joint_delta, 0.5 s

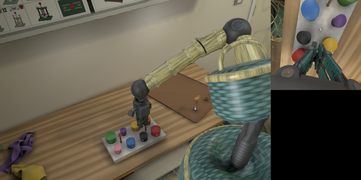R joints 123 15 65 117 -66 -63 -11, 548 114 99, 0 0 -100, 98 17 1, 6. Torso joints 518. Camera -194 346 949, 75 -21 -63, -32 -94 -7

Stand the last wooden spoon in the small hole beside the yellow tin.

R500500500500500500500515
